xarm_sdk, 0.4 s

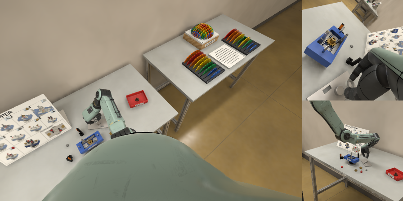R 560 309 78, 13 6 -99, -39 92 0, 9, tips 19 37 149, 21 77 150, 8 53 81, -14 49 72. Base. Camera 99 -10 988, 53 -8 -85, -15 -99 0
arm.set_servo_cartesian([560.0, 309.0, 78.2, 179.9, 8.3, -156.8])
arm.set_gripper_position(65)
arm.move_thumb(19.5, 37.0, 148.6)
arm.move_index(20.9, 77.3, 150.3)
arm.move_middle(8.3, 52.6, 81.3)
arm.move_ring(-13.5, 49.3, 72.4)
base.move(0.0, 0.0, 0.0)

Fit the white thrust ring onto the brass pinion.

arm.set_servo_cartesian([505.8, 321.6, 137.9, 179.9, 7.9, -149.5])
arm.set_gripper_position(0)
arm.move_thumb(20.3, 42.4, 147.2)
arm.move_index(21.5, 72.7, 149.2)
arm.move_middle(8.3, 52.6, 80.5)
arm.move_ring(-13.5, 50.4, 71.3)
base.move(0.1, 0.0, 0.0)
